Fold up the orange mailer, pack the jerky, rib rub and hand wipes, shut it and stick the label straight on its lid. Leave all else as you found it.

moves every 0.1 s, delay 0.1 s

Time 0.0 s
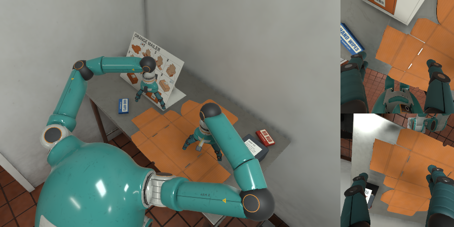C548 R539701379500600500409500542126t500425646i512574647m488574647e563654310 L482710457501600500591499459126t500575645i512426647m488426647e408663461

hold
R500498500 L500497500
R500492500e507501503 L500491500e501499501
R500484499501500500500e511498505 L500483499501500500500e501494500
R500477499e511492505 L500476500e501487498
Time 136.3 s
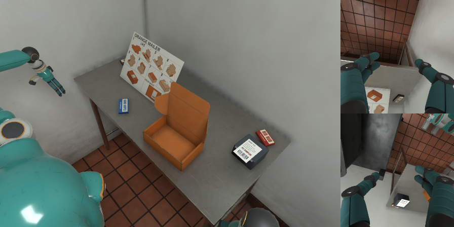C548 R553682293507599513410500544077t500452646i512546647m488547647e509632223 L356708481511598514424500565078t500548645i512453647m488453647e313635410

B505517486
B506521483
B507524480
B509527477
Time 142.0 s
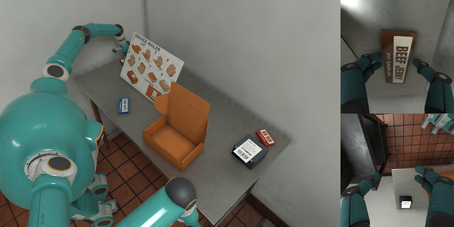C548 R517682308511599509434500575077t500452646i512546647m488547647e449632260 L437738591518598511449500586061t500539646i512461647m488462647e391655523

L500501500t500488500i500512500m500512500
Lt500499500i500501500m500501500
Lt500490498i500506499m500507499
Lt500480494i500513497m500514496
L500500500t500473491i500519496m500520495
L499492499t500475492
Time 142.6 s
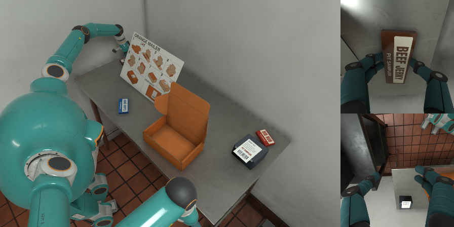C548 R517682308511599509434500575077t500452646i512546647m488547647e449632260 L437738591518598511449500586052t500534645i512465646m488465647e391655523

L498484499t500474492i500521496m500522495
L498480499i500521495
L498482499
L499486499
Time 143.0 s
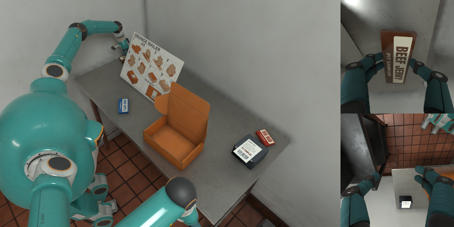C548 R517682308511599509434500575077t500452646i512546647m488547647e449632260 L436731590518598511449499586051t500533645i512465646m488465647e387650523

L499491499
L500495500
hold
hold
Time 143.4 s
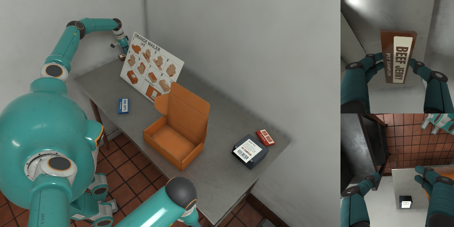C548 R517682308511599509434500575077t500452646i512546647m488547647e449632260 L435728590518598511449499586051t500533645i512465646m488465647e387649523

hold
L494495495
L486488489
L477480483
L471476477
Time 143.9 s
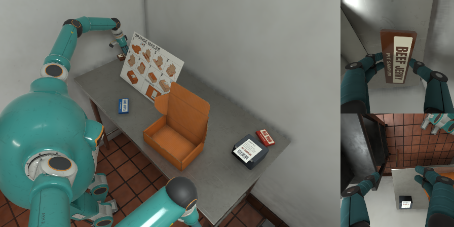C548 R517682308511599509434500575077t500452646i512546647m488547647e449632260 L431725587518598512449499586051t500533645i512465646m488465647e376643522

L468474476
L468473476
L469474476
L470474475499501500500e456497482
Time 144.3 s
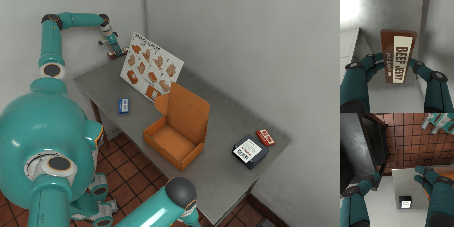C548 R517682308511599509434500575077t500452646i512546647m488547647e449632260 L418713577518598512449499586051t500533645i512465646m488465647e355636515

L475476471498502500500
L481478466498503500500
L491482457499506500500
L501486450500508500500
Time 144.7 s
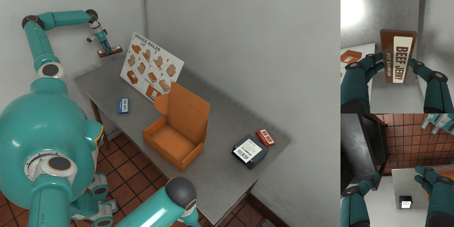C548 R517682308511599509434500575077t500452646i512546647m488547647e449632260 L407702563518598511452499588051t500533645i512465646m488465647e339636507

L507487444500509500500e479501485
L511489442499510500500e484503488
L514490442499512500500e490502492
L517491443499513500500e496501497
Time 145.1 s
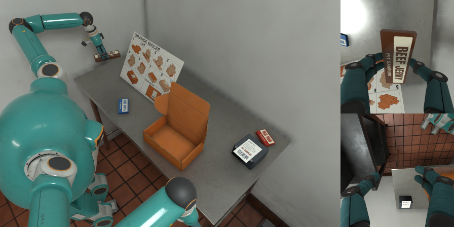C548 R517682308511599509434500575077t500452646i512546647m488547647e449632260 L411697538520598509465499594051t500533645i512465646m488465647e331636501

L522491445498515500500e503500503
L526493446498517500500e512500510
L530495448499518500500e520500516
L533494450499519500500
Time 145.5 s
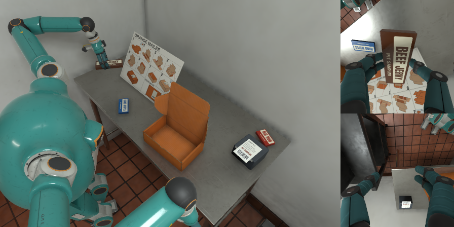C548 R517682308511599509434500575077t500452646i512546647m488547647e449632260 L421694514521598503488499599051t500533645i512465646m488465647e335636504

L534495449499520500500
L534495450499520499500
L534495450499520499500
L533496450499519500500
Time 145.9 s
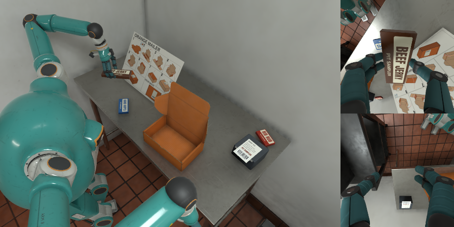C548 R517682308511599509434500575077t500452646i512546647m488547647e449632260 L435692492521598497518499598051t500533645i512465646m488465647e353634514

L532498451500518500500
L531500451500517500500
L528504451499514499500
L525507452499512499500e560496498
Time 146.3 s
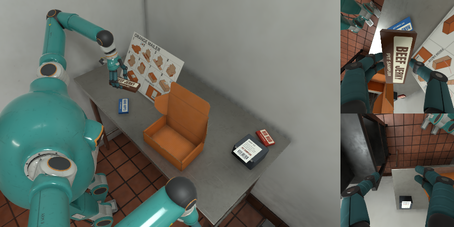C548 R517682308511599509434501575077t500452646i512546647m488547647e449632260 L449691470519598492543499590051t500533645i512465646m488465647e381633519

L523510453500511500500e560495494
L524511453500510500500
L524512454499509500500
L524511454499509499500
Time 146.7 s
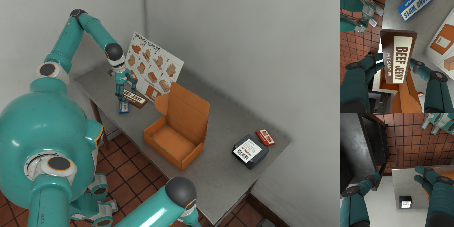C548 R517682308511599509434501575077t500452646i512546647m488547647e449632260 L460696449517598489557500582051t500533645i512465646m488465647e408632515

L525512456500508499500e554503476
L527512460500507499500e549504473
L530512464499505500500e543507473
L532513468499503500500e538509472
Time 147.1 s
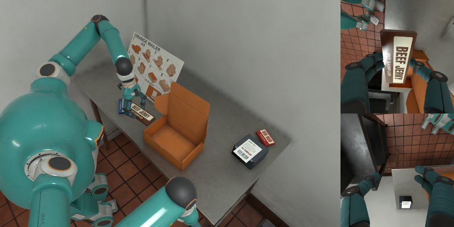C548 R517682308511599509434501575077t500452646i512546647m488547647e449632260 L471701430516598487566500575051t500533645i512465646m488465647e431634503

L533514470500502499500
L534513472
L535511477500501499500
L537508483
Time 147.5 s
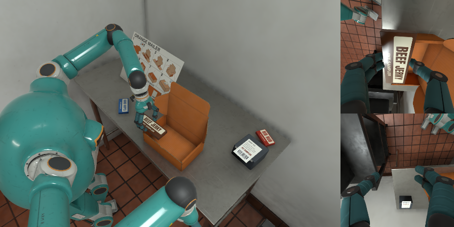C548 R517682308511599509434501575077t500452646i512546647m488547647e449632260 L486707417515598486568500573051t500533645i512465646m488465647e445639490

L537506490
L536504494e514506481
L530502496e510503484
L521500497
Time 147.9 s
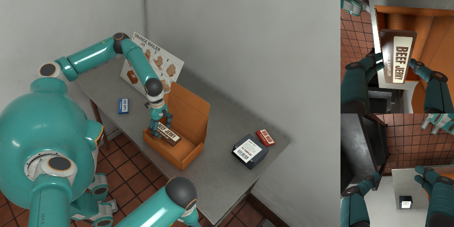C548 R517682308511599509434501575077t500452646i512546647m488547647e449632260 L502710412515598486569500573051t500533645i512465646m488465647e451643482

L511500499
hold
hold
hold
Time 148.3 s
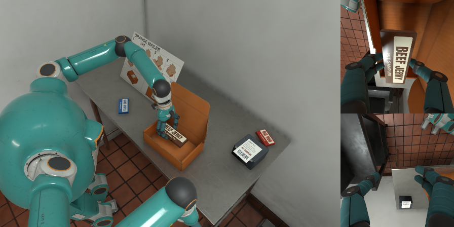C548 R517682308511599509434500575077t500452646i512546647m488547647e449632260 L506710412516598486569500573051t500533645i512465646m488465647e452643480

hold
L502504500
L505510501
L507518503
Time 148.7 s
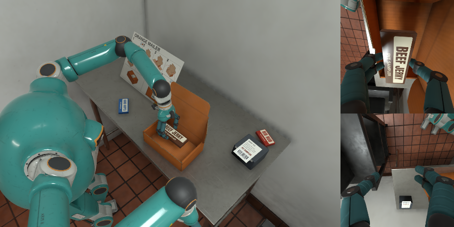C548 R517682308511599509434500575077t500452646i512546647m488547647e449632260 L507712412516598486569499573051t500533645i512465646m488465647e453645480

L508523503
L506527502
L502529501
L500530500
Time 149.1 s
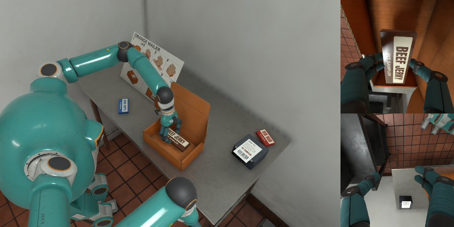C548 R517682308511599509434500575077t500452646i512546647m488547647e449632260 L510724413516598486569500573051t500533645i512465646m488465647e454652479

L500530500500500500500e503514497
L500524500e502510497
L499516500
L500507500
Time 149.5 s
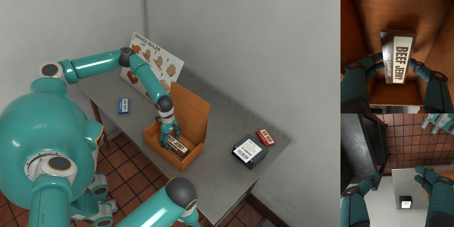C548 R517682308511599509434501575077t500452646i512546647m488547647e449632260 L510734413516598486569500573051t500533645i512465646m488465647e455657478

hold
L500500500
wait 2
L500502500
L500504500
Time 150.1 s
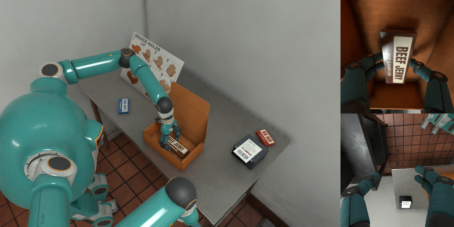C548 R517682308511599509434500575077t500452646i512546647m488547647e449632260 L510735413516598486569499573051t500533645i512465646m488465647e455658478

L500505500
L500504500
L499504500
L499504500
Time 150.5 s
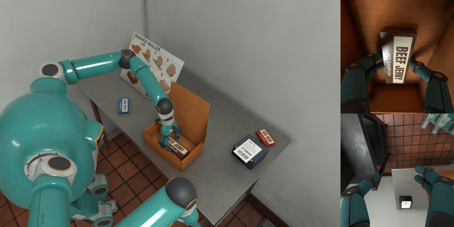C548 R517682308511599509434500575077t500452646i512546647m488547647e449632260 L510737413516598486569500573051t500533645i512465646m488465647e455659478

L500500500
hold
hold
hold
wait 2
